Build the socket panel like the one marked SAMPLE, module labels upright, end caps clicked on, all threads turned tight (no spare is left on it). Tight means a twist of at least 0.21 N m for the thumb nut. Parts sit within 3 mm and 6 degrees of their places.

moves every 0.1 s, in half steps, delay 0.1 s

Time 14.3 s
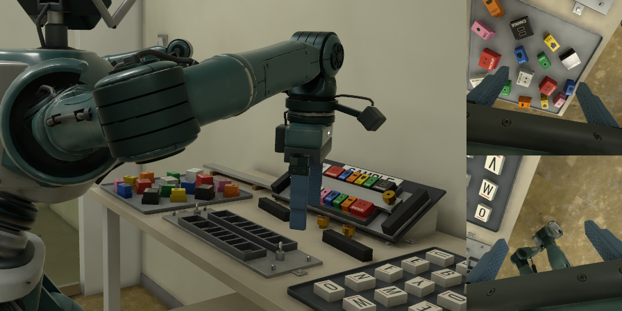C511 R527561442500600500471500404110e481518384 L464565638500600500435500424094e392528635

L515548599503402501500
L516550604503396501486
L517550606502394499500
L518550607502392499485
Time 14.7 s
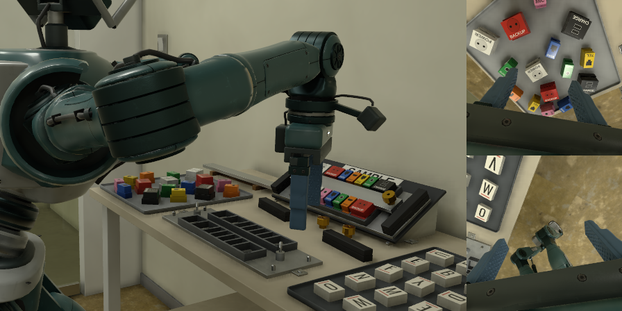C511 R527561442500600500471500404110e481518384 L468574659500600499501499400071e397530637

L518550607503392501500
L517550606503394501488e561518509
L515552595504404500500e562516508
L514552582504418500500e561518502
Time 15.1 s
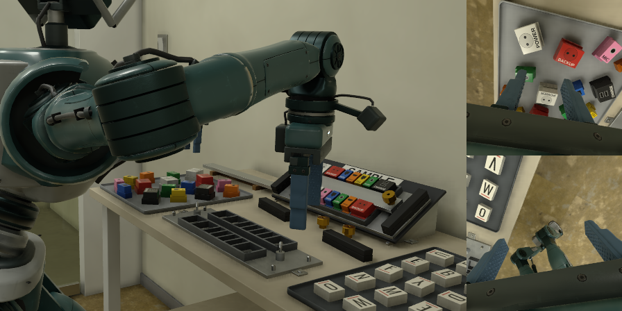C511 R527561442500600500471500404110e481518384 L471585680500600499569499427050e409534638

L510554554504446500500e544518500
L505550529503472501500
L501532511
hold
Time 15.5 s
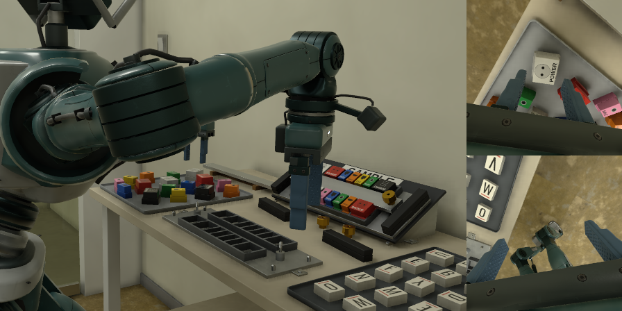C511 R527561442500600500471500404110e481518384 L472595688499600500585500448050e416537638

hold
hold
L501518497499494498500
L501538497501488497500
